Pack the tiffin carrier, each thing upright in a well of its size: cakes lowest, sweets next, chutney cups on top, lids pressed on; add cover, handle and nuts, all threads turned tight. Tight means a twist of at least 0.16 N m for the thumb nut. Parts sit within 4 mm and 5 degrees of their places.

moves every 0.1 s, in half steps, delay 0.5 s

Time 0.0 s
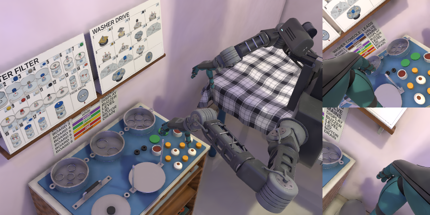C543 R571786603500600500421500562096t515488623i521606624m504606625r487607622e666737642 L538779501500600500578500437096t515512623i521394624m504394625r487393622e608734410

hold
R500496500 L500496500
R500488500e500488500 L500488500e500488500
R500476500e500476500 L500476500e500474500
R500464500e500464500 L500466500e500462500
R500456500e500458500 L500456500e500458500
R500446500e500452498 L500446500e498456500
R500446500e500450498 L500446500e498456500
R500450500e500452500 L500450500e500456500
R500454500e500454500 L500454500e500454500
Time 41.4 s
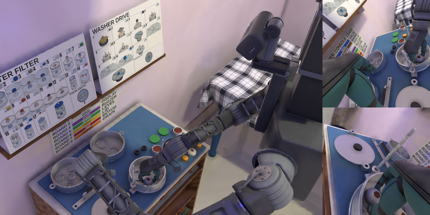C543 R511836486499600500401499489020t515523624i515570625m507545567r490542559e608781545 L466786457500600501493501400096t515512623i521394624m504394625r487393622e526748373

R500498500t500499500i500501500
R503494501t500497500i500503500
R505472502500498500500t500495500i500505500
R513448505500494500500t500493500i500507500m500499503r500499503
R536438517499484498500m500499505r500499505
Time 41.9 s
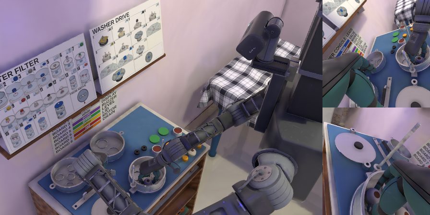C543 R511837486499600500401499489020t515523624i515570625m507545567r490542559e608781544 L466787457500600501493501400096t515512623i521394624m504394625r487393622e526748373

R563444530498472496500m500500505r500499505
R584468538497466497500m500500504r500500504
R589490540497462497500m500500503
R585506542496462495500
R577508547496462495500
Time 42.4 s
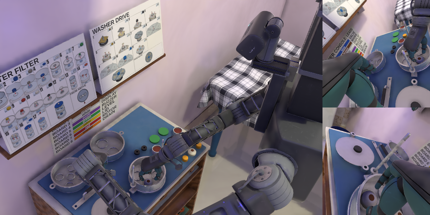C543 R513830486499600500401499486029t514516624i515577625m507544568r490541561e609780547 L466787457500600501493501400096t515512623i521394624m504394625r487393622e526748373

R569510555496462495500
R563510565496460495500
R550510572496460495500
R539508581496462495500
R532508589496462495500
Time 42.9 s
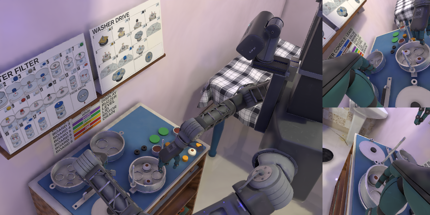C543 R534825496502600498410500457032t514514624i515579625m507544574r490541566e622772566 L466787457500600501493501400096t515512623i521394624m504394625r487393622e526748373

R527506593497462497500
R525506594497462497500
R524506592496462495500
R524506592496460495500
R522506593497460497500
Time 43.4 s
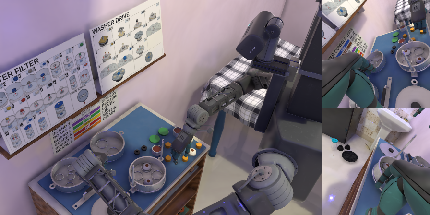C543 R548827514506600496430501428032t514514624i515579625m507544574r490541566e632757582 L466787457500600501493501400096t515512623i521394624m504394625r487393622e526748373

R522508593497460497500e493488505
R523512588497462497500
R518518573497470497500
R514522553499478498500
R507516527499488498500
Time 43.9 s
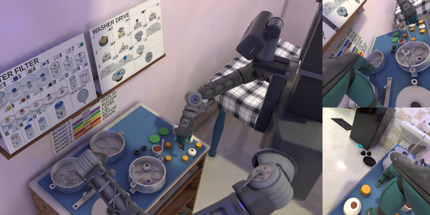C543 R555829538511599495458500409032t514514624i515579625m507544574r490541566e636748587 L466787457500600501493501400096t515512623i521394624m504394625r487393622e526748373

hold
hold
hold
R499520498
R499538498
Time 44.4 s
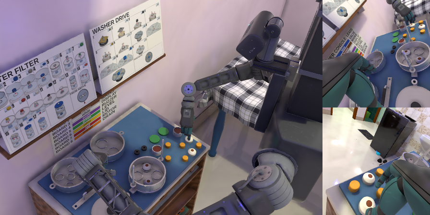C543 R560833557514599496484498401032t514514624i515579625m507544574r490541566e634747587 L466787457500600501493501400096t515512623i521394624m504394625r487393622e526748373

R501546497
R500540500503500501500
R500524500
R500510500
hold
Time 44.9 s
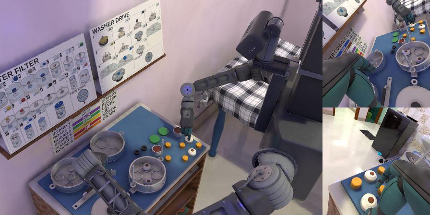C543 R560836557515599496484498401032t514514624i515579625m507544574r490541566e633748587 L466787457500600501493501400096t515512623i521394624m504394625r487393622e526748373

hold
Rt501505500i500495500
hold
Rt501505500
Rt500504500i500496500
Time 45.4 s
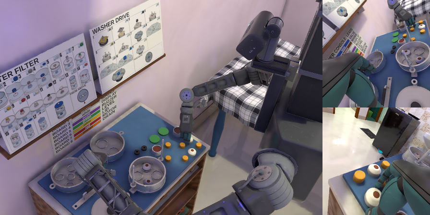C543 R560843557514599497484499401032t514514624i515579625m507544574r490541566e631752585 L466787457500600501493501400096t515512623i521394624m504394625r487393622e526748373

Rt500504500i500496500
Rt500504500i500496500
Rt500503499
Rt500505499i500495499m500500497r500500497
R500494500
R500470500t500506499i500494499m500500497r500500497
R500440500m500500497r500500497
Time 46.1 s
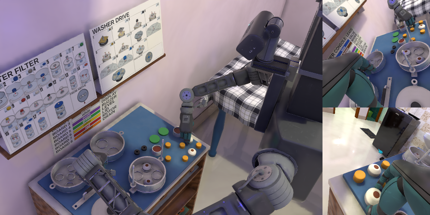C543 R560843557514599497484499401023t515520625i515573625m507544574r490541566e631752585 L466787457500600501493501400096t515512623i521394624m504394625r487393622e526748373

R499412503m500500497
R499398498i501495499m500500497r500501497e519452524
R494400476498496501500e509458520
R488418451497490499500
R479456420499484498500
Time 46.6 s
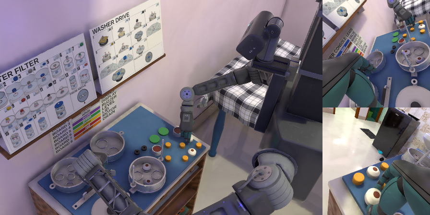C543 R560839557514599497484499401021t515521624i515571625m507544571r490541562e632751585 L466787457500600501493501400096t515512623i521394624m504394625r487393622e526748373

R472490399500482500500
R472508388500480500500
R472510388500478500500
R471508391500478500500e428536464
R470508389500480500500e426532460
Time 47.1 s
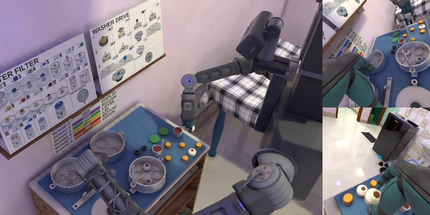C543 R558816551514599497489499401021t515522624i515571625m507544567r490542559e635742590 L466787457500600501493501400096t515512623i521394624m504394625r487393622e526748373

R471508391500480500500e426532454
R467508392500480500500e422532444
R448512409498478501500e413526435
R424516430498478501500
R404518459500478500500
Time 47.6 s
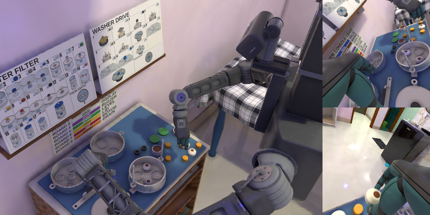C543 R551817523514599500507499400020t515522624i515570625m507544567r490542559e619751583 L466786457500600501493501400096t515512623i521394624m504394625r487393622e526748373

R397520479500480500500
R414526493501484502500
R442530497501490502500
R474522500
R492508501
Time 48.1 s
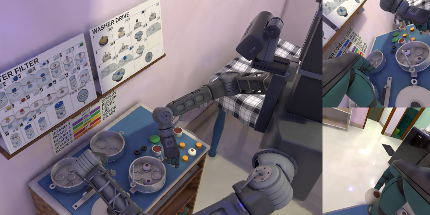C543 R537821500515599502526498404020t515522624i515570625m507544567r490542559e598758568 L466787457500600501493501400096t515512623i521394624m504394625r487393622e526748373

hold
hold
R500516500
R500534500
R500544500
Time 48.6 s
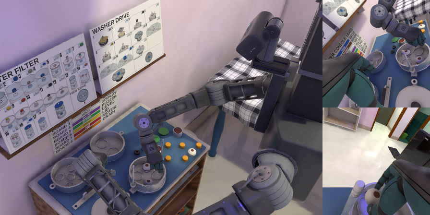C543 R521826498514599504536498407020t515522624i515570625m507544567r490542559e581757550 L466787457500600501493501400096t515512623i521394624m504394625r487393622e526748373

R500542500
R501538502
R500530500
R500516500
hold
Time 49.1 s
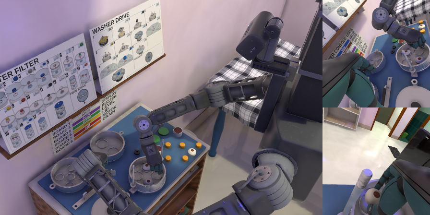C543 R521831498514599504536499407020t515522624i515570625m507544567r490542559e581758549 L466787457500600501493501400096t515512623i521394624m504394625r487393622e526748373

hold
Rt501502500i500498500
R501500502t500499500i500499500
Rt500498500i500502500
R500496500t500496500i500504500
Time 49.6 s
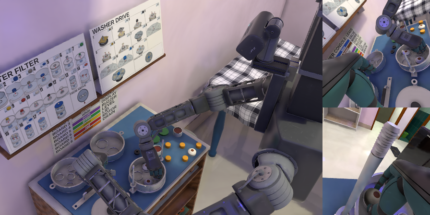C543 R521838498514599504536498407020t515522624i516570625m507544567r490542559e580760545 L466787457500600501493501400096t515512623i521394624m504394625r487393622e526748373

R500476500t500494500i500508500m500500502r500499502e497488514
R504450498i500508500m500500504r500499504
R518432490499502503500i500505500m500500505r500499505
R539432479499504507500m500500504r500500504
R568458471497508512500m500500503r500500503
R587490476494510516500
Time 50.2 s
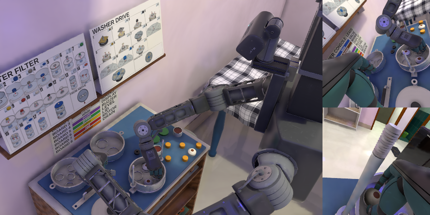C543 R521837498514599504536498407023t515520624i515572625m507544567r490542559e580760545 L466787457500600501493501400096t515512623i521394624m504394625r487393622e526748373

R590506511494512518500
R578504554494512518500e604492584
R562502584494512518500e605478583
R557504593494510518500e605472572
R557506591494510518500
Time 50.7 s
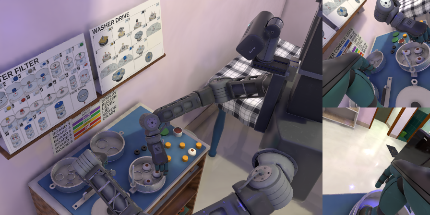C543 R528823494509600503533500406031t515515624i515579625m507544573r490541565e588759558 L466786457500600501493501400096t515512623i521394624m504394625r487393622e526748373

R555504592494510516500
R554504595496510515500
R553504593496510517500
R551514583496510517500
R543526571497508512500
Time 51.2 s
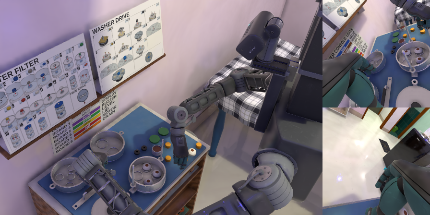C543 R546824507492600498523500403032t515515624i515579625m507544574r490541566e614757578 L466787457500600501493501400096t515512623i521394624m504394625r487393622e526748373

R526540545497506508500
R511544521
R502530506
hold
hold
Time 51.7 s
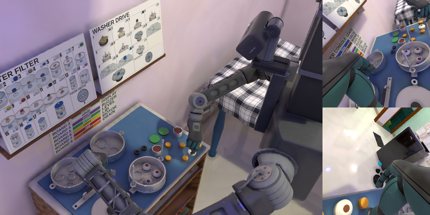C543 R560826530477597496514499401032t515515624i515579625m507544574r490541566e640745588 L466787457500600501493501400096t515512623i521394624m504394625r487393622e526748373

hold
R499518498
R497536499
R499544498
R499540498
